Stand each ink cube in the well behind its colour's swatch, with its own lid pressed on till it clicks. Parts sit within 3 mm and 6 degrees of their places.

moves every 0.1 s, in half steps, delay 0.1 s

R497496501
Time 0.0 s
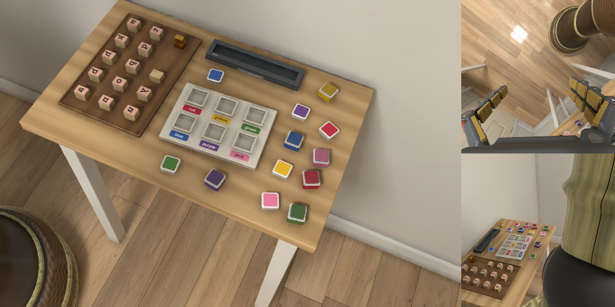C560 R425645267500600500471500596132e371498312

B500498503
B502493510
B504485521
B506477532
R501500498 B508469543
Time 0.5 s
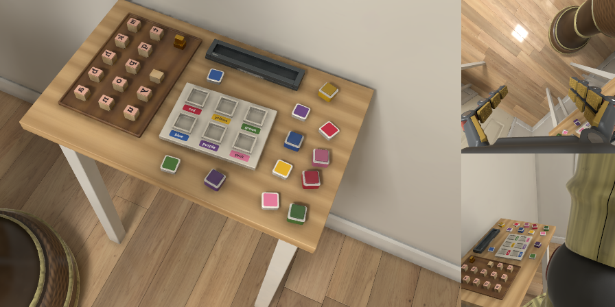C560 R430645268500600500467500594132e373498311

B510462552
B512456561
B514451568
B516447575
B517443580
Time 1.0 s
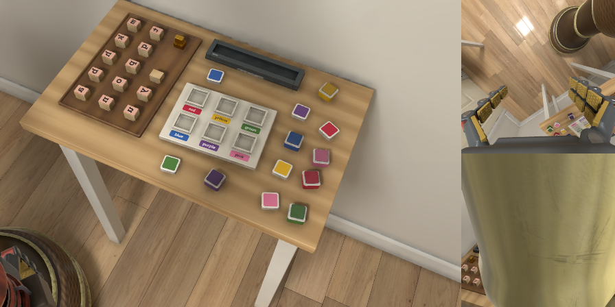C560 R460645275500600500446500584132e396498304

B518440584
B518439586
B518439587
B518439586
B518440583
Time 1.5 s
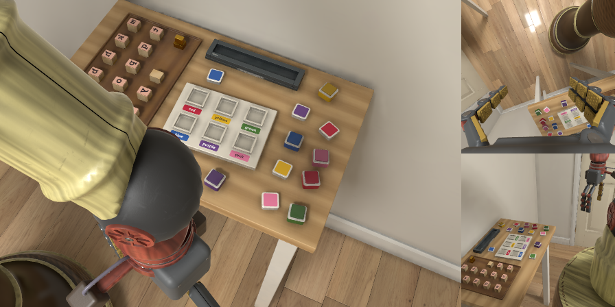C560 R494645295500600500424500565132e424498303

B517443579
B516447574
B514452567
B512458559
B510464551
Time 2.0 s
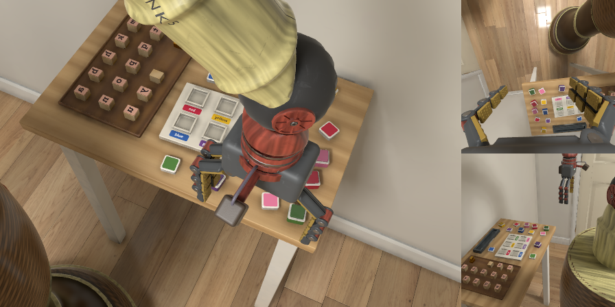C560 R516645316500600500411500546132e444498308

B508471541
B506478531
B503486519
B501493509
hold
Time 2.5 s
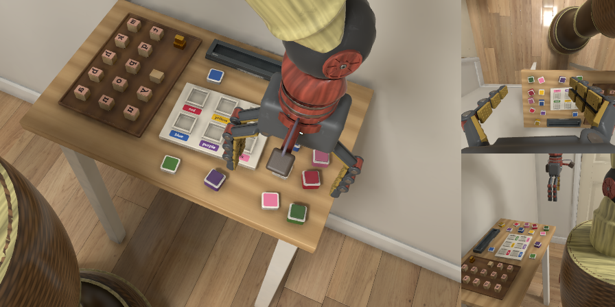C560 R525645329500600500406500535132e455497313

hold
hold
hold
R510510515500492500460
R518524532500482500460
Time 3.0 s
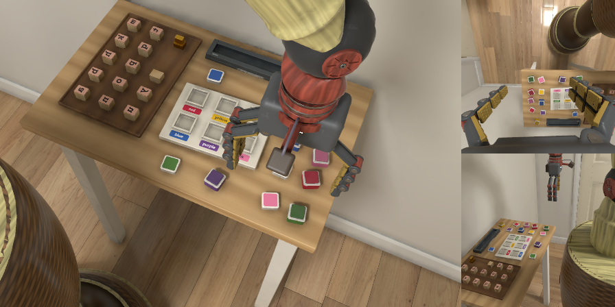C560 R525645329500600500406500535132e456498313

R528542554500470500460
R538552569500464500500
R545558578501462498500
R546558579501462498460
R545558578502462497460
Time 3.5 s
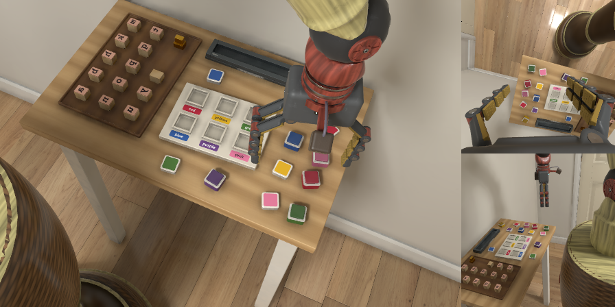C560 R535658345499600499400499508121e468508322

R543558577504462498460
R542558578504462498460
R544558579501462498460
R546558579501462498460
R546560579501462498464
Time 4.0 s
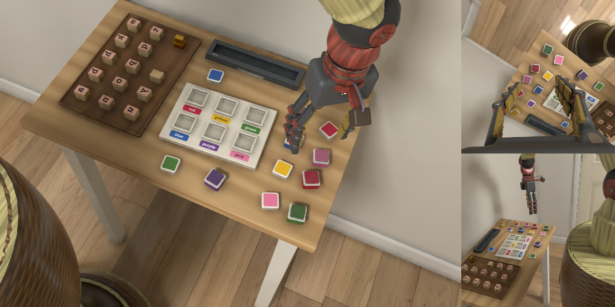C560 R548675367499600499404498471071e482529337

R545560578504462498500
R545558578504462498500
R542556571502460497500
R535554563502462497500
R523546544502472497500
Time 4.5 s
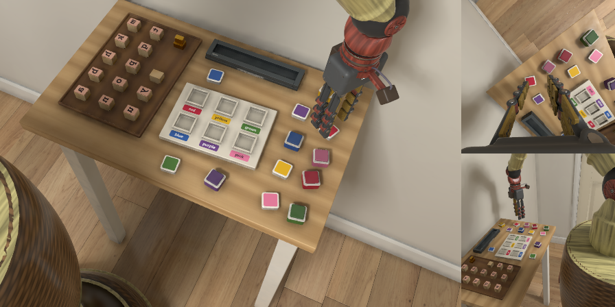C560 R559691385499600499419499441044e490550348

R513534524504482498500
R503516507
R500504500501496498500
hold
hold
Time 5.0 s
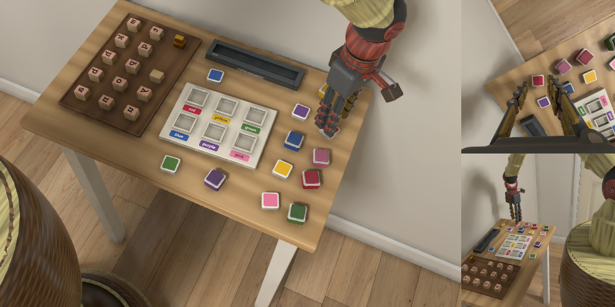C560 R561696388500600500425500434044e492556350

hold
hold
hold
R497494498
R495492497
